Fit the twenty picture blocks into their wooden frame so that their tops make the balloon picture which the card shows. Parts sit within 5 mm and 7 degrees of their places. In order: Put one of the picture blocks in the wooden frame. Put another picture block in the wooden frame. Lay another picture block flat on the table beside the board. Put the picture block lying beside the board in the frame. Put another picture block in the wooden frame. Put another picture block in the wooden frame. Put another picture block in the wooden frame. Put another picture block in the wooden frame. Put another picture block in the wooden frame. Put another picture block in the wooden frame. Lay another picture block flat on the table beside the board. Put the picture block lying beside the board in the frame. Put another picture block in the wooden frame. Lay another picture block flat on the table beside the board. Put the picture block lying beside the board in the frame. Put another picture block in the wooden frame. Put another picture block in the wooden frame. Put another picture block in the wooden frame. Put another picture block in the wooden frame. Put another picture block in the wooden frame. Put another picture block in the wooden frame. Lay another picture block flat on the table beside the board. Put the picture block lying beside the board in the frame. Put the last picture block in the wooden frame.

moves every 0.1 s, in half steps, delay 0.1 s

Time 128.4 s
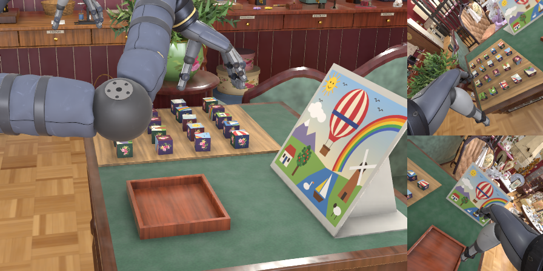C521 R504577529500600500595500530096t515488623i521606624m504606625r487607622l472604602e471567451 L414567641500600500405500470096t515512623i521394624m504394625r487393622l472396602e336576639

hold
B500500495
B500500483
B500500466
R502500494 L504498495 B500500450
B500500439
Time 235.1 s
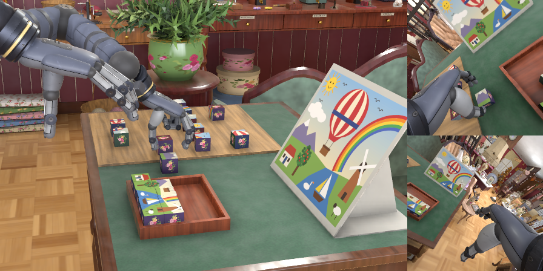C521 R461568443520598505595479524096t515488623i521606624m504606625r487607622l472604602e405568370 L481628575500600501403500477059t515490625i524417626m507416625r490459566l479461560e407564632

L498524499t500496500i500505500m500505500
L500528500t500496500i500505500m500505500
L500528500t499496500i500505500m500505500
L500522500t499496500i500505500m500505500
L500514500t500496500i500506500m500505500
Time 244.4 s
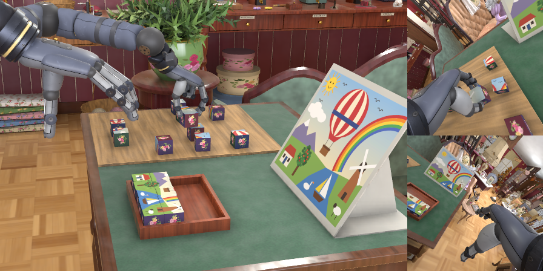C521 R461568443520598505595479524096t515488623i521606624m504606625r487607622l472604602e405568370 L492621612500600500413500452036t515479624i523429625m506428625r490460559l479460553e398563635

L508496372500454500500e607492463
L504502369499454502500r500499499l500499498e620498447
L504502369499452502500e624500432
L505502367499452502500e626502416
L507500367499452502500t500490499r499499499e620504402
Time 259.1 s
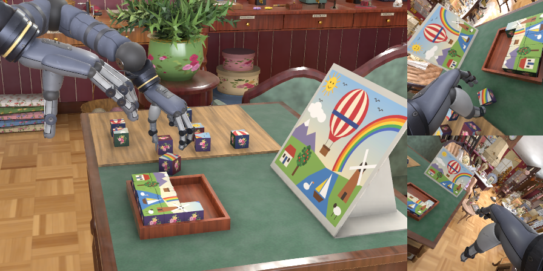C521 R461568443520598505595479524096t515488623i521606624m504606625r487607622l472604602e405569370 L481626574502600502411500546061t515491625i524415626m506415626r490460566l479461559e399559635

L501512502497508503500
hold
hold
L500500500
hold
L500502500t500497500i500502500m500505500
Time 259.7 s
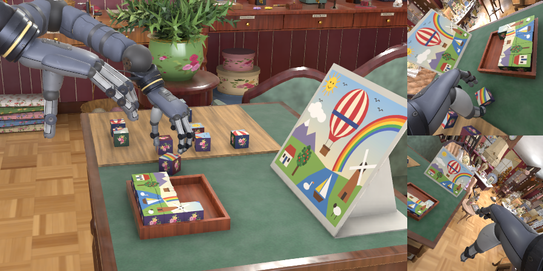C521 R461568443520598505595479524096t515488623i521606624m504606625r487607622l472604602e405569370 L481628574500600500414500552061t515491625i524415626m506415626r490460566l479461559e400559634

L501510498500498500500t500496500i500503500
L501522498501496498500i500504500m500505500
L501530498t500496500i500504500m500506500
L500530500498498499500t500496500i500504500m500506500
L500526500t500496500i500505500m500506500
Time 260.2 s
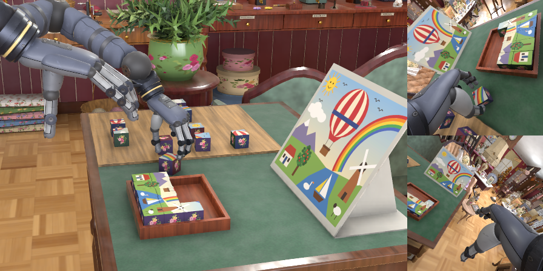C521 R461568443520598505595479524096t515488623i521606624m504606625r487607622l472604602e405569370 L481633574500600500413500550050t515487625i524420626m506423626r490460566l479461559e401559634

L498518499t500496500i500506500m500506500
L498508499t500496500i500506500m500506500
Lt500495500i500506500m500506500
Lt500500499i500507500m500501500
Li500507499
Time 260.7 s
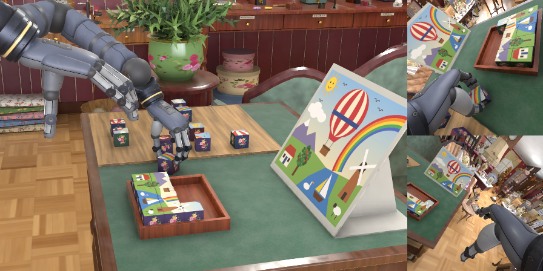C521 R461568443520598505595479524096t515488623i521606624m504606625r487607622l472604602e405569370 L481636574500600499413501550038t515483625i524429626m506430626r490460566l479461559e402560634

L500490500t500497500i500502500m500503499
L500474500t501491499i500502499m500505498r500499499l500500499
L501446496502498501500t501486498i499503499m500507498r500500497l501500497
L504426486501496502500i499505499m500506498
L511434468503488505500i499505499r500500497
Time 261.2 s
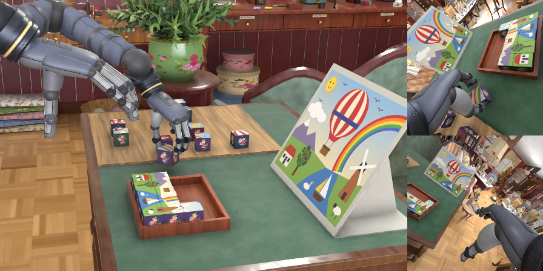C521 R461568443520598505595479524096t515488623i521606624m504606625r487607622l472604602e405569370 L482626573500600500412500548036t515482624i524430626m506431626r490460563l479461557e400559634

L516456446504480507500r500500497l501500498
L525478422505470512500l500500498
L532494405505464514500r500500497l500500498
L534500395505460514500l500500498
L535500393504458516500r500499497l500499498
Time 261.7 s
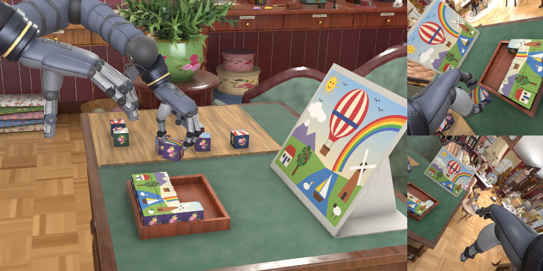C521 R461568443520598505595479524096t515488623i521606624m504606625r487607622l472604602e405569370 L487620555490599502404490526036t515482624i524431626m506431626r490460560l479461554e418552626

L533498393502458515500e609470395
L532498395500460515500e594474389
L531500399500460515500r499499499l500499498e579486391
L529502406498464514500e565498395
L524504426497472510500e545502417
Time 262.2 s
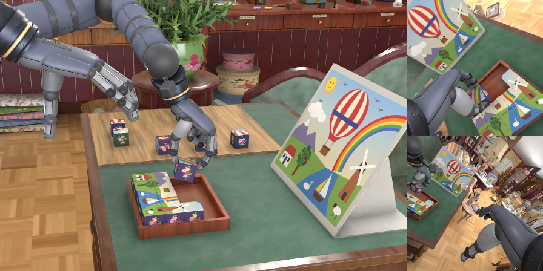C521 R461568443520598505595479524096t515488623i521606624m504606625r487607622l472604602e405569370 L495620527476597497404476489036t515482624i524431626m506431626r490459557l478459552e445546599

L516508448498480508500r500499499l500499499
L508506471499488504500
L503504488
L501504498
hold
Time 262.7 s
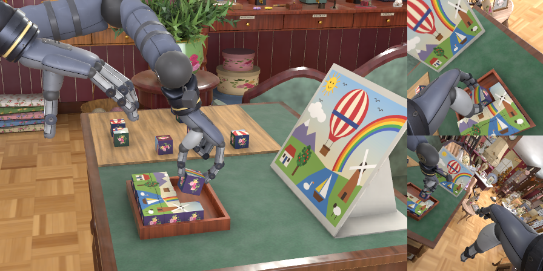C521 R461568443520598505595479524096t515488623i521606624m504606625r487607622l472604602e405569370 L498622517472596493407471477036t515482624i524431626m506431626r490458556l478458550e452547585

L499500502500500500500
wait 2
L500500500
L501502498502502499500
L501508496505506497500
L501518496507508498500
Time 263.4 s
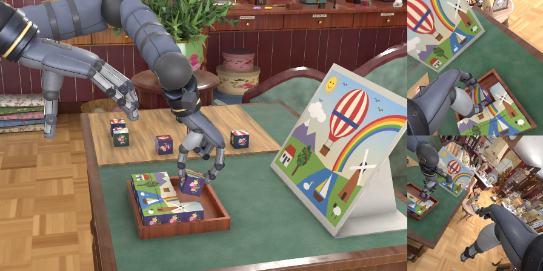C521 R461568443520598505595479524096t515488623i521606624m504606625r487607622l472604602e405569370 L498622517472596494407472478036t515482624i524431626m506431626r490458556l478458550e452547584

L501526498
L500530500
L500532500
L498532499
L497524495
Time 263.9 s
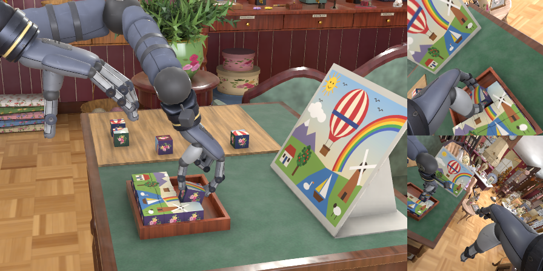C521 R461568443520598505595479524096t515488623i521606624m504606625r487607622l472604602e405569370 L499630517473596498406473480036t515482624i524431626m506431626r490458556l478458550e454551582

L495518495
L497512495
L499508498
hold
L498502499
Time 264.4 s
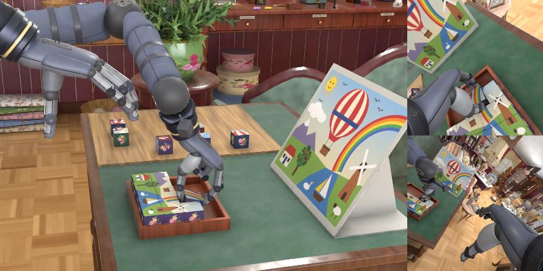C521 R461568443520598505595479524096t515488623i521606624m504606625r487607622l472604602e405569370 L498633516473596498406473480035t515481624i524431626m506431626r490458556l478458550e454553581

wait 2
Lt500492499i500504499m500505498r500499500
L500500500t500497500i500501500m500502500
L500498500t500501500i500499500m500499500r500501500e501494496
L498496499t500502500i500498500m500498500r500501500e501494498
L498486499t500504500i500497500m500497500e497488503
L498474499t500505500i500496500m500496500
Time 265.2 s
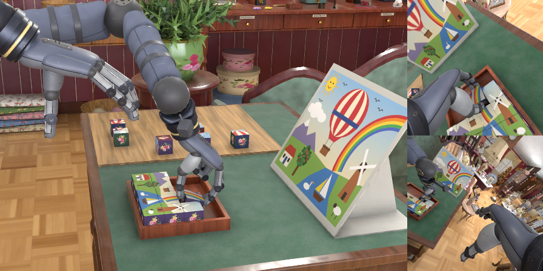C521 R461568443520598505595479524096t515488623i521606624m504606625r487607622l472604602e405568370 L498633516473596498406473480038t515481624i524428626m506428626r490458556l478458550e455552581

L499458502t500513500i500487499m500486499r500500503l501502502
L499450504t500508500i500489499m500488499r500501503l501502505
L494464515t500504500r500501507l500501504
L483484533501500498500t500499500i500498500m500498500l500501505
L471496561499500496500l500501504
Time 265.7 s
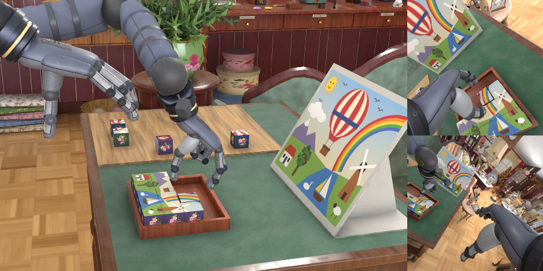C521 R461568442520598505595479524096t515488623i521606624m504606625r487607622l472604602e405569370 L497624518473596498406473480062t515492624i524416625m506415625r490460562l478460555e453548584

L459500584500500494500r500500502l501501504e457490582
L449500604500498494500r500500502e441488596
L443500613502498494500r500500502
L442500615502498494500
L442500615502498494500
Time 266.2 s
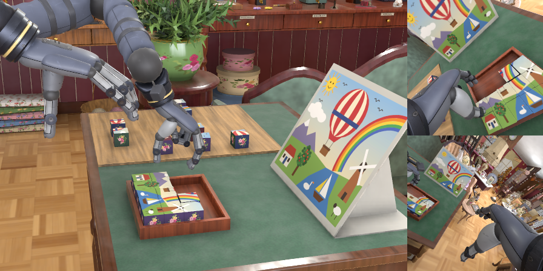C521 R461568443520598505595479524096t515488623i521606624m504606625r487607622l472604602e405569370 L485624543479598497405479478061t515491624i524415625m506415625r490460566l479461559e440546606

L442500615502500492500
L442502617502500492500
L442500617502498494500
L442500615502498494500
L442500615502498492500
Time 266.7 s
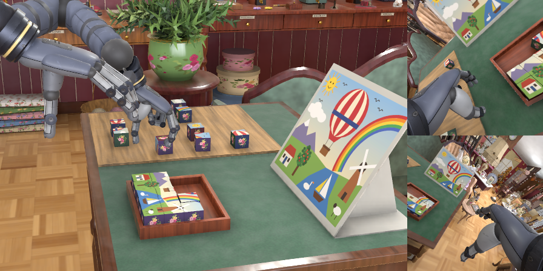C521 R461568443520598505595479524096t515488623i521606624m504606625r487607622l472604602e405569370 L468624577487599498404487477061t515491624i524415625m506415625r490460566l479461559e400558634

L442500615502498492500
L442500617502498494500
L442502617500500494500
L442502617502500492500
L442500615502498492500e375538462
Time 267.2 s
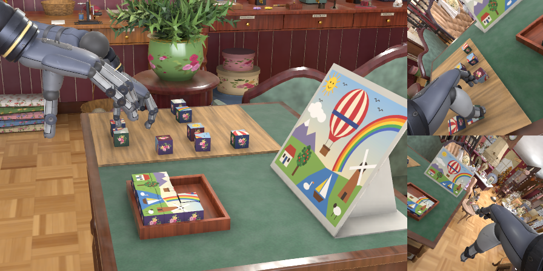C521 R461568443520598505595479524096t515488623i521606624m504606625r487607622l472604602e405569370 L454624605493600498403493476061t515491624i524415625m506415625r490460566l479461559e365571636

L445500612502498492500e393532459
L450502602502498494500e419524462
L459512582501498496500
L472518559501500496500
L485520533
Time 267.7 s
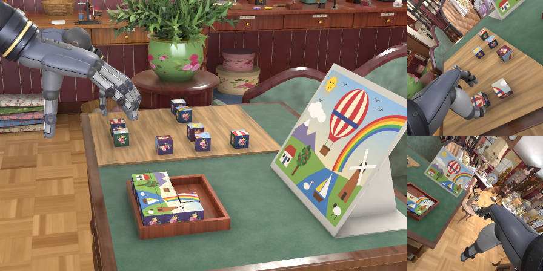C521 R461568443520598505595479524096t515488623i521606624m504606625r487607622l472604602e405568370 L442625631499600499403499475061t515491624i524415625m506415625r490460566l479461559e339578627

L494516513
L499510502
hold
hold
hold
L500508500t500495500i500505500m500505500
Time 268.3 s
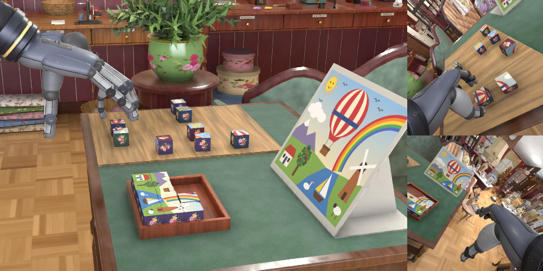C521 R461568443520598505595479524096t515488623i521606624m504606625r487607622l472604602e405568370 L440628633500600500403500475061t515491624i524415625m506415625r490460566l479461559e337579626

L500516500
L500522500t500495500i500505500m500505500
L500522500t500496500i500505500m500505500
L500518500t500496500i500505500m500505500e499510498
L500514500501500498500t500496500i500505500m500505500
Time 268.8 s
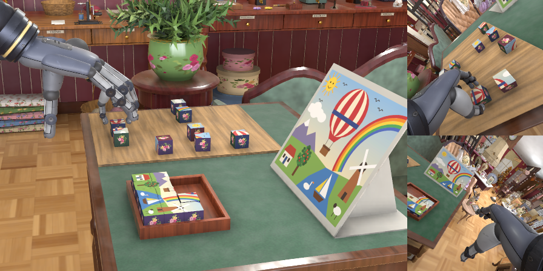C521 R461568443520598505595479524096t515488623i521606624m504606625r487607622l472604602e405568370 L440633633500600500403499475047t515485624i524422625m506422625r490460566l479461559e337579626

Lt500496500i500505500m500505500
Lt500496500i500505500m500505500
Lt500496500i500505500m500505500
L500498500t500501500i499500500m500502500
L500488500t500496499i499501499m500502499
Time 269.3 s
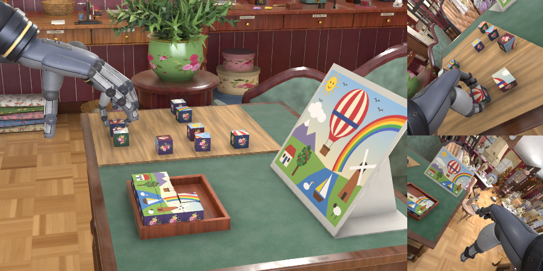C521 R461568443520598505595479524096t515488623i521606624m504606625r487607622l472604602e405568370 L440634634500600500403500475037t515481624i524429625m506429626r490460566l479461559e337580625

L501474498t501491498i499503499m500503498r500500497l500500498
L502450494500502500500t501489498i500505499m500504498
L506432487500506500500m500505499r500500497l501500497e503492505
L515442469501514498500r500500497l501499497
L527466447501524496500
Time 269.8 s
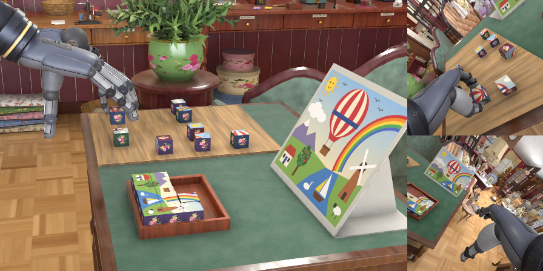C521 R461568443520598505595479524096t515488623i521606624m504606625r487607622l472604602e405569370 L441623632501600500402501478036t515480624i524429625m507429625r490460563l479461557e337578626

L537486423502534494500r500500497l500500498
L547496403500542492500r500500497l500500498e544498520
L549500393498544491500e554498523
L552500392498546491500r500499497l500499498e563490527
L552500392498548491500e575482529
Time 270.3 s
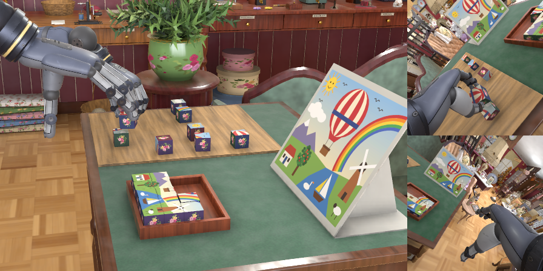C521 R461568443520598505595479524096t515488623i521606624m504606625r487607622l472604602e405568370 L453620608507600499401507512036t515480624i524429625m507429625r490460559l479460553e346577630

L552498392496548491500e584478527
L552498392496546491500r499499499l500499499e595468524
L552500392494546490500e605462518
L552500392494548492500e613458512
L554500392494548492500
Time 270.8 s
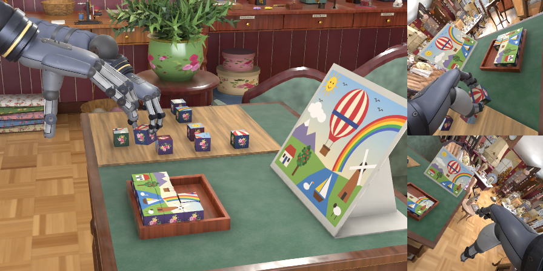C521 R461568443520598505595479524096t515488623i521606624m504606625r487607622l472604602e405569370 L468620576513599491419516557036t515480624i524429625m507429625r490458556l478459551e376567638

L556500393494546492500
L554500392491546494500
L556498393491546494500
L555500395491546494500e627476451
L554500399491544494500e619494443
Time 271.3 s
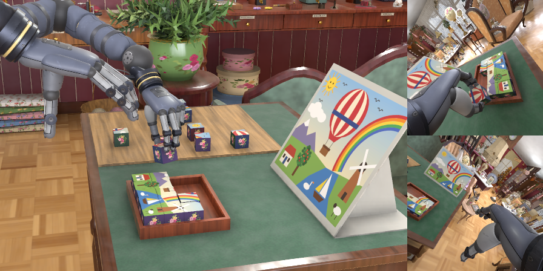C521 R461568443520598505595479524096t515488623i521606624m504606625r487607622l472604602e405569370 L481620550512597481447523582036t515480624i524429625m507429625r490458556l478459551e404558633

L552500406491542495500e602514443
L539502424493534496500
L527506445495524497500
L514506471496512499500
L506504487498504499500
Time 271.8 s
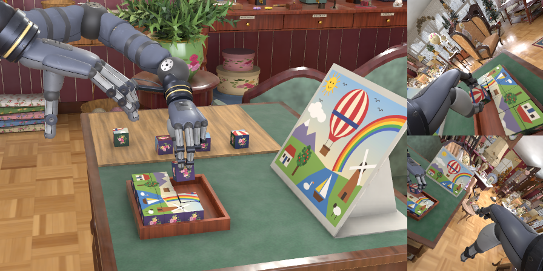C521 R461568443520598505595479524096t515488623i521606624m504606625r487607622l472604602e405568370 L491621529507596472476529593036t515480624i524429625m507429625r490458556l478459551e429561619

hold
L500500500
hold
hold
L501508502493502502500
L503516503488504505500
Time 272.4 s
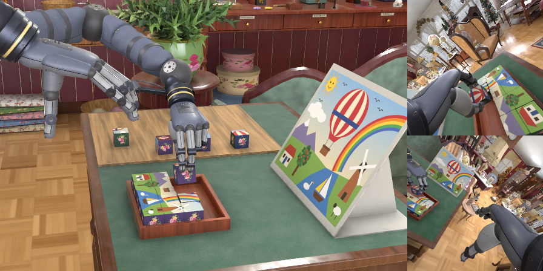C521 R461568443520598505595479524096t515488623i521606624m504606625r487607622l472604602e405568370 L492621528507595471476530592036t515480624i524429625m507429625r490458556l478459551e430562618

L503524503491504504500
L502528501
L500532500
L500532500
L497528497
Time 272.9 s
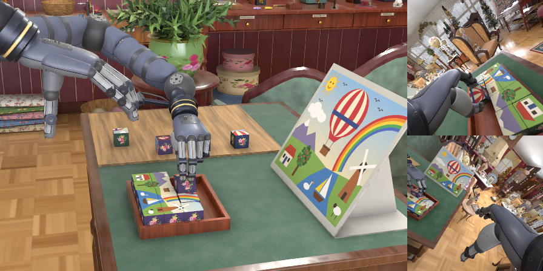C521 R461568443520598505595479524096t515488623i521606624m504606625r487607622l472604602e405568370 L492630529505594466478534591036t515480624i524429625m507429625r490458556l478459551e431570617

L495522495e505504495
L495514495
L497508497
L496506499
L498504499
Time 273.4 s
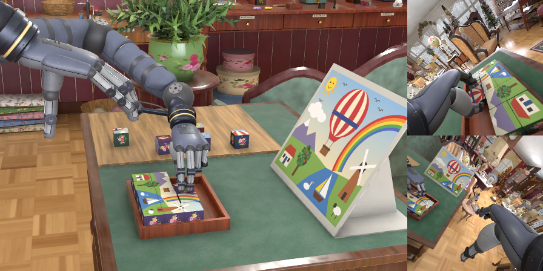C521 R461568443520598505595479524096t515488623i521606624m504606625r487607622l472604602e405569370 L491633528505594466478534591036t515480624i524429625m507429625r490458556l478459551e431570617

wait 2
Lt500493500i500503500m500504499r500499499
L500498500t500498500i500501500m500501500r500499500
Lt500501500i500499500m500499500r500501500
L500496500t500502500i500498500m500498500r500501500
L500486500t500503500i500496500m500496500
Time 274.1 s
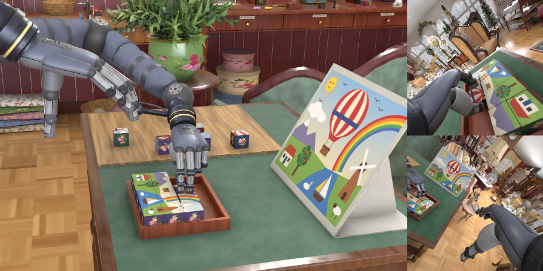C521 R461568443520598505595479524096t515488623i521606624m504606625r487607622l472604602e405569370 L491633528505594466478534591038t515481624i524428625m507428626r490458556l478459551e431571617

L498474499t500504500i500495500m500495500
L498458501t500509500i500490500m500489500r500501502l500501501
L499450504t500507500i500491500r500501506l501502505
L494462515502506501500r500501505l500501504
L486484529504516501500l500501503
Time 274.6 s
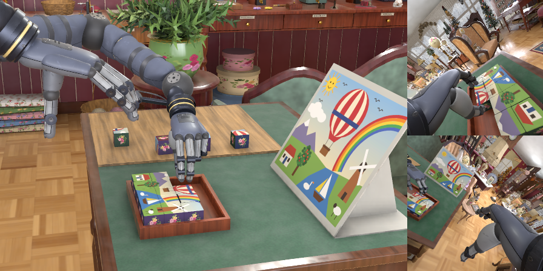C521 R461568443520598505595479524096t515488623i521606624m504606625r487607622l472604602e405569370 L491625528505594466478534591056t515489624i524418625m507417626r490460559l478460553e430567618

L473496555506530500500r500500502l500500502e484492514
L461500576508540500500r500500502
L452498593511550499500r500500502l501500502
L448498602513556499500r500500502
L444500607513558497500r500500502l500500502e482488514
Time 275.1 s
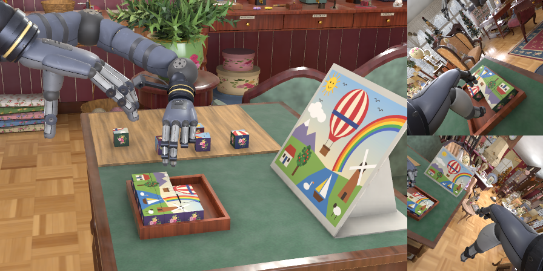C521 R461568443520598505595479524096t515488623i521606624m504606625r487607622l472604602e405569370 L482623544496596472505528596060t515491624i524416625m507416626r490460563l478461557e425566622

L444500607511558497500r500500502l500500502
L442500607512558495500
L442500607512558495500
L442500607512558493500
L442500607510558492500e466490520
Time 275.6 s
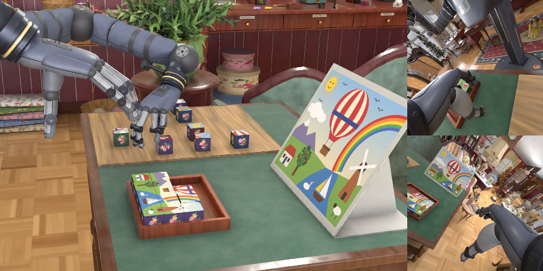C521 R461568443520598505595479524096t515488623i521606624m504606625r487607622l472604602e405569370 L467623573490599486554517582060t515491624i524416625m507416626r490460566l478461560e418564626

L440500606509558490500e459488522
L440500606509558490500
L443502603507556489500
L447502596506552491500
L458512578504540493500
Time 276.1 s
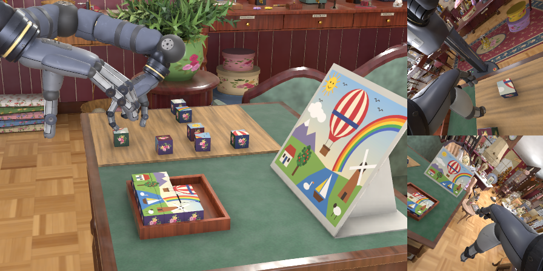C521 R461568443520598505595479524096t515488623i521606624m504606625r487607622l472604602e405569370 L452623601496600497589505545060t515491624i524416625m507416626r490460566l478461560e406562632

L471520554503530495500
L483522531502518499500
L493518512
L497510503
hold
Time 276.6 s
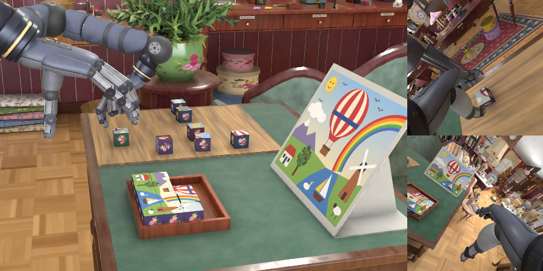C521 R461568443520598505595479524096t515488623i521606624m504606625r487607622l472604602e405569370 L445627614500600499597500523060t515491624i524416625m507416626r490460566l478461560e398563635

L500500500501500498500
hold
hold
L500508500t500496500i500504500m500505500
L500518500t500495500i500505500
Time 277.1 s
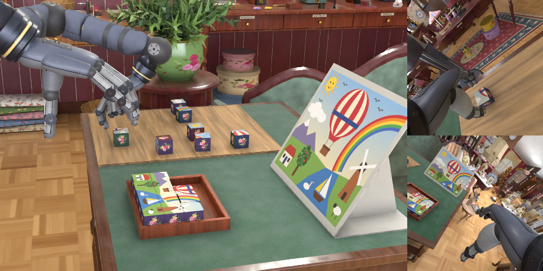C521 R461568443520598505595479524096t515488623i521606624m504606625r487607622l472604602e405569370 L445628614500600500597500523060t515491624i524416625m507416626r490460566l478461560e398563635

L500522500t500495500i500505500m500505500
L502522501500502500500t500496500i500505500m500506500
L500520500t500496500i500505500m500506500
L500514500t500496500i500505500m500506500
L500506500t500496500i500505500m500506500
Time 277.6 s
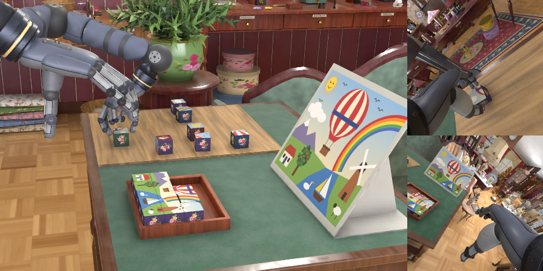C521 R461568443520598505595479524096t515488623i521606624m504606625r487607622l472604602e405569370 L445634614500600500597500522044t515484624i524424625m507425626r490460566l478461560e399564635

Lt500496500i500505500m500506500
Lt500496500i500505500m500506500
L500498500t500501500i500505500m500500499
L500488500t500496500i500501500m499503499
L500474500t501491498i499502499m499504498r500500498l501500498
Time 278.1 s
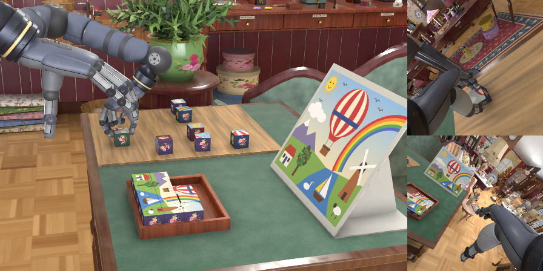C521 R461568443520598505595479524096t515488623i521606624m504606625r487607622l472604602e405569370 L445634614500600500597500522037t515482625i524430626m507430626r490460566l478461560e399564635

L503450497500496500500t501487498i499502499m500505499r500500497
L504432493500492500500i499504499l501500497
L509442482501480498500i500505499m500507498r500500497
L517466469502464499500r500500497l501500497
L527488455503448497500
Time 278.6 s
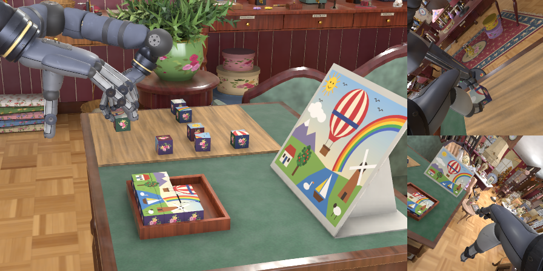C521 R461568443520598505595479524096t515488623i521606624m504606625r487607622l472604602e405569370 L447622612501600500596499529036t515480624i524429625m507430626r490460563l479461557e397562635

L533496447503438495500t500489498r500500497l500500498
L535500441503432495500l500500498
L536500437503430495500
L537500438503428495500r500499498l500499498
Re502500501 L537500438503428495500e498492499
